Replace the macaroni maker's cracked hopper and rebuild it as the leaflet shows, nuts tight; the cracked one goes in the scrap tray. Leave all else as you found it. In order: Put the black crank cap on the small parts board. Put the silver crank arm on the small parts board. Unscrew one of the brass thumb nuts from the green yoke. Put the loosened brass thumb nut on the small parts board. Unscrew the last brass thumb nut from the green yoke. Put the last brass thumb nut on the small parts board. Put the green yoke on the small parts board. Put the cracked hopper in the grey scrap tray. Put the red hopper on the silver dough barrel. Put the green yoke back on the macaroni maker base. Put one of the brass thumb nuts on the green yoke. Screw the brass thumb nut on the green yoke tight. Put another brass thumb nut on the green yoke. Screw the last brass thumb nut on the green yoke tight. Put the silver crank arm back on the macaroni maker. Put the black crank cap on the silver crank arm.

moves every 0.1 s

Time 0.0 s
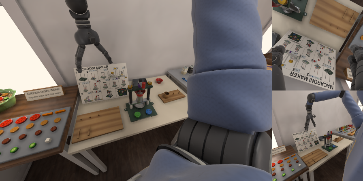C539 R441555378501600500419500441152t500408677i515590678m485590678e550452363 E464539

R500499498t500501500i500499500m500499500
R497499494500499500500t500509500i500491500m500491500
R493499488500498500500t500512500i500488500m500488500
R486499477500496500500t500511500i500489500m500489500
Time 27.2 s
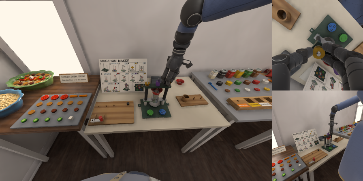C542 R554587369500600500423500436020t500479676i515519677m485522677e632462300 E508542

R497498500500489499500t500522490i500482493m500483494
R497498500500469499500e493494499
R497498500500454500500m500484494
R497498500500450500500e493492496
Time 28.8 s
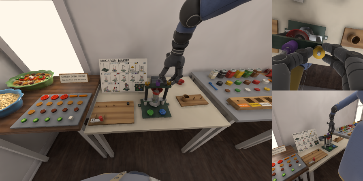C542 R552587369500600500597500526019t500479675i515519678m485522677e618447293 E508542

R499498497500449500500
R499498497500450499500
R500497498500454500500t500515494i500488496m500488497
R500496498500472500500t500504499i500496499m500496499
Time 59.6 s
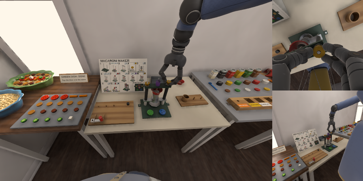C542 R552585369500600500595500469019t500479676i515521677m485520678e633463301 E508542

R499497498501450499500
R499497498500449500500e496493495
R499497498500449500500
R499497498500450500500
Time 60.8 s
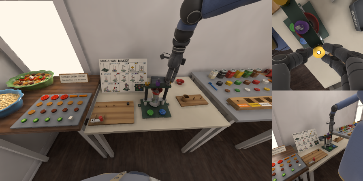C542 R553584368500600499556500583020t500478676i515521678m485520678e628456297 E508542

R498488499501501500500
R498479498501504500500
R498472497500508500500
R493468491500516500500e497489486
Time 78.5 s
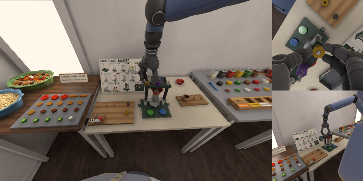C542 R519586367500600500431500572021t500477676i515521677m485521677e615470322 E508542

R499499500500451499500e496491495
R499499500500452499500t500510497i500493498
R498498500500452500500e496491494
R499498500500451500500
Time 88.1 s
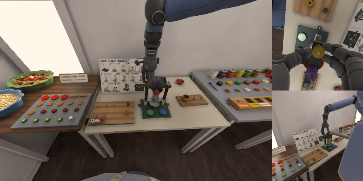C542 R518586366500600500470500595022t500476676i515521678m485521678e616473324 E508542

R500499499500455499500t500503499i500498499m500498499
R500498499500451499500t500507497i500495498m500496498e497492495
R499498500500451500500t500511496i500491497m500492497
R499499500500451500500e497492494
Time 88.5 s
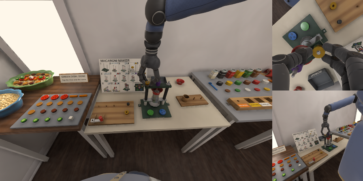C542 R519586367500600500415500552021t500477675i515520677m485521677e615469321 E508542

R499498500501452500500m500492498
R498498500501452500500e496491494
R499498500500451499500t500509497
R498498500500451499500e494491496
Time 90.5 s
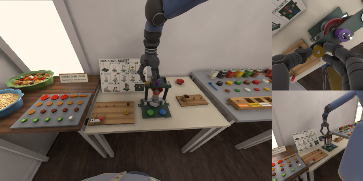C542 R518585367500600500580500440025t500475676i515523678m485523678e601450309 E508542

hold
hold
R499498500500521500500i500502500m500502500e503503503
R500497500500542500500t500499500m500502500
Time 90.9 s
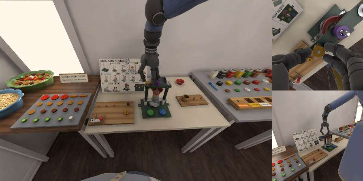C542 R518585368500600500566500424028t500474676i515525678m485525678e602450310 E508542

R500497500500550500500t500498501i500502500m500502500
R500498500500550500500e510512508
R500498499500550500500m500501500
R499499498500550500500e508511507
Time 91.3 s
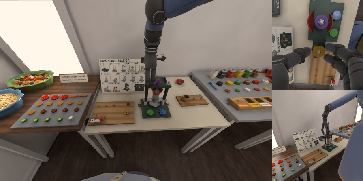C542 R518584368500600500497500400032t500472677i515526678m485526678e606455312 E508542

R499499499500549500500
R500499499499548500500e507511508
R500499499499548500500
R499499499500548500500e508512507
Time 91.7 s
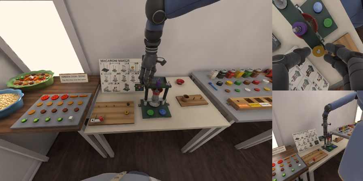C542 R519584368500600500432500427032t500472677i515527678m485527678e609459315 E508542

R499499498500549500500
R499499498500549500500e507511507
R500499498500548500500
R499499498500548500500e506510506
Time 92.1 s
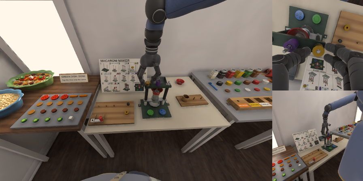C542 R519584367500600500401500490032t500472677i515527678m485527678e612463318 E508542

R499500498499549500500
R498499498499549500500e506510506
R498499498500548500500
R498500498500548500500e506511507
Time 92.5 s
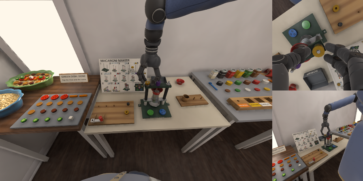C542 R519584367500600500419500558032t500472677i515527678m485527678e614467320 E508542

R498501498500548500500t500505500i500496500m500495500
R498502499500548500500t500506500i500495500e505511507
R498502499500548500500m500495500
R498501499500536500500t500501500i500495500m500495500e504509505
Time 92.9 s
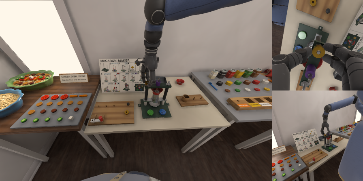C542 R519585366500600500475500597024t500476677i515523678m485523679e615472323 E508542

R498500499500517500500t500504498i500499499m500498499
R499499499500492500500t500508497i500496499m500494498
R499499499500468500500t500512496i500494498m500492497e500496497
R500498499500455500500t500512496i500493498m500491497
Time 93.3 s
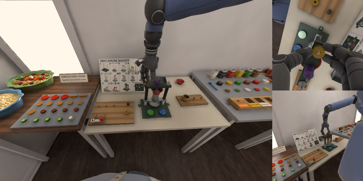C542 R519586366500600500454500589021t500478676i515521678m485522678e615472323 E508542

R500498500501452500500t500512496i500493498m500490497e498492494
R499498500501451500500i500492498
R499498500500451500500e496491495
R499498500500451499500i500493498
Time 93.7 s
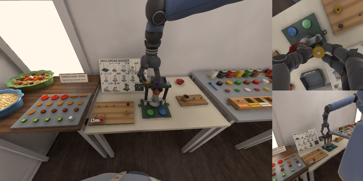C542 R519586367500600500407500536020t500478676i515521678m485521678e614468321 E508542

R498498500501452499500e495491495
R499498500500452500500
R499498500500451500500e496492494
R498498500501451500500
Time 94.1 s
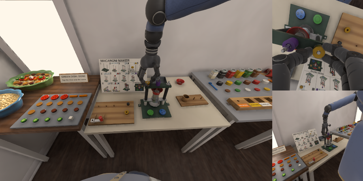C542 R519585367500600500406500466020t500478676i515520678m485521678e612464318 E508542

R498498500501452499500e494490494
R498498500500452499500
R498498500500451499500e493490495
R498499500501451500500
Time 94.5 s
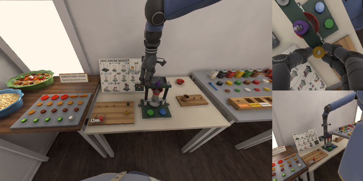C542 R519586368500600500452500412020t500478676i515520678m485521678e609459316 E508542

R498498499501452500500e494490493
R498498499500452500500
R498499499500451500500e492490494
R498498499501449500500
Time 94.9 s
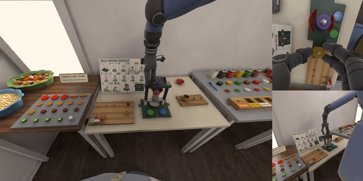C542 R518586368500600499522499402020t500478676i515520678m485521678e605455313 E508542

R498498498501449500500
R498498498501449499500e491491493
R498498499501456500500t500508497i500495498m500494498
R498497499500475500500t500502500i500499500m500499500
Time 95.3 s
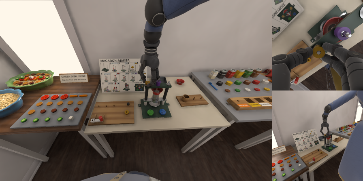C542 R518585367500600500578500437021t500478676i515521678m485521678e602450310 E508542

R499496499500498500500t500499500i500501500m500501500e499499499
R499495500500524500500t500497500i500502500m500502500e504503502
R499495500500542500500t500496500i500503500m500503500e509508505
R500497499500549500500t500496500i500504500m500504500e511511508
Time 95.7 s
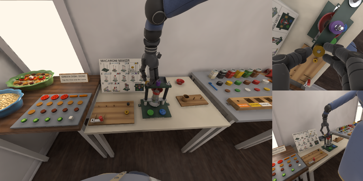C542 R518584368500600500548500412027t500474677i515524678m485524679e603451310 E508542

R500498499500551500500i500504500
R499499499500550500500e510512509
R500500499500549500500t500499500i500501500
R500499499500549500500e508512507
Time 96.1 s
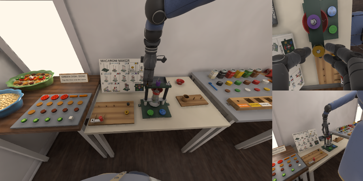C542 R519584368500600500476500403032t500472677i515527678m485527679e607456314 E508542

R500499499500549500500
R500499499499548500500e508511507
R499499499499548500500
R499499498500549500500e507511507
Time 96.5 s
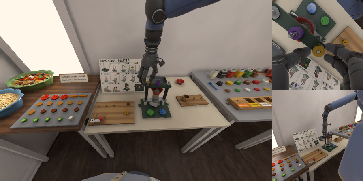C542 R519584367500600500418500443032t500472677i515527678m485527679e610460316 E508542

R499499498500549500500
R499498498500548500500e508510506
R499499498500548500500
R499499498500548500500e506511507
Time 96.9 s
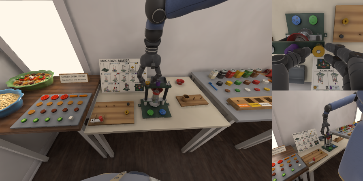C542 R519584367500600500401500511032t500472677i515527678m485527679e613465319 E508542

R499499498500549500500e506510506
R498500498500549501500
R497501498500548501500e505512507
R498502499499548500500t500506500i500495500m500494500
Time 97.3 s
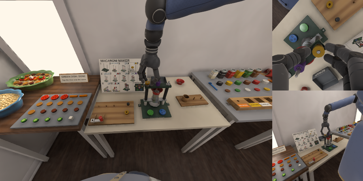C542 R519584367500600500433500574032t500472677i515527678m485527679e615469321 E508542

R498501499499548500500e503511507
R498502498500547500500t500506500i500495500m500494500
R498500498500533500500t500502499i500499499m500498499
R498500499500512500500t500505498i500497499m500496498
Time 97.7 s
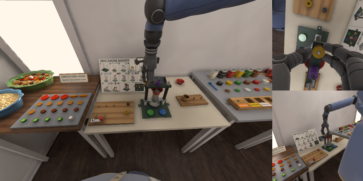C542 R518585366500600500482500598024t500476677i515522678m485523679e616473324 E508542

R499499500500486500500t500509497i500494498m500491497e500497498
R500498499500465500500t500512495i500492497m500489496
R500497499501454500500t500512496m500490497e498491494
R500497500501451500500t500512496i500492498m500490497
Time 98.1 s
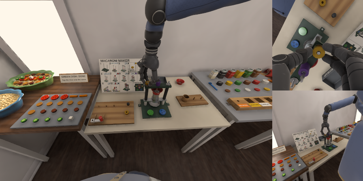C542 R519585366500600500436500577021t500478676i515521677m485522678e615471322 E508542

R500496500501451499500i500493498e497491494
R499496500500451499500e496491494
R499496500500452499500e495490494
R499496501500452500500e496491494
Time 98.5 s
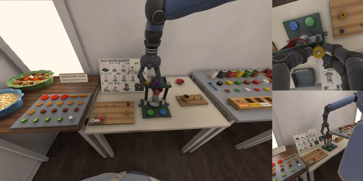C542 R519585367500600500401500516021t500478677i515520678m485522678e613466320 E508542

R499496501500451500500e496491494
R498496500501451500500e496491494
R498496500501452500500e495491494
R498496500501452500500e494491494
